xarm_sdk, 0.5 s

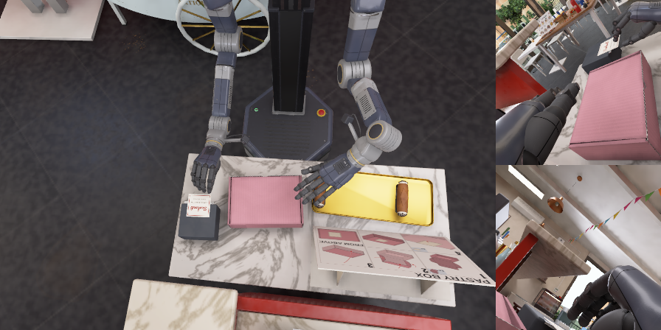R 578 -227 89, 90 -7 -44, 43 -4 90, 15, tips 15 32 125, 21 62 126, 4 63 126, -12 60 121, -28 63 109. L 546 137 151, 12 -16 -98, -57 80 -20, 30, tips 56 -104 74, 27 -144 97, 5 -153 102, -18 -145 98, -40 -123 85. Base. Camera 866 39 1195, -32 -12 -94, -10 99 -10
right.set_servo_cartesian([578.4, -226.8, 89.1, 115.8, -0.1, 85.4])
right.set_gripper_position(137)
right.move_thumb(14.8, 31.8, 124.5)
right.move_index(20.9, 61.7, 126.0)
right.move_middle(3.7, 62.7, 125.6)
right.move_ring(-12.3, 60.4, 121.4)
right.move_little(-28.3, 63.3, 109.3)
left.set_servo_cartesian([546.4, 137.1, 151.5, -168.6, 0.3, -144.5])
left.set_gripper_position(261)
left.move_thumb(55.8, -104.0, 74.2)
left.move_index(26.7, -143.8, 96.6)
left.move_middle(4.6, -153.2, 101.9)
left.move_ring(-18.1, -144.7, 97.8)
left.move_little(-40.0, -122.8, 85.3)
base.move(0.0, 0.0, 0.0)

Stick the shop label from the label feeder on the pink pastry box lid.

right.set_servo_cartesian([586.1, -227.3, 82.1, 115.9, -0.1, 85.4])
right.set_gripper_position(213)
right.move_thumb(15.0, 27.6, 124.3)
right.move_index(20.7, 66.3, 125.4)
right.move_middle(3.7, 65.8, 125.4)
right.move_ring(-12.8, 66.5, 121.4)
right.move_little(-28.1, 68.2, 109.2)
left.set_servo_cartesian([546.6, 137.1, 151.4, -168.6, 0.3, -144.5])
left.set_gripper_position(260)
left.move_thumb(55.8, -104.3, 74.3)
left.move_index(27.4, -144.5, 96.0)
left.move_middle(3.9, -153.7, 101.4)
base.move(-0.2, 0.0, 0.0)
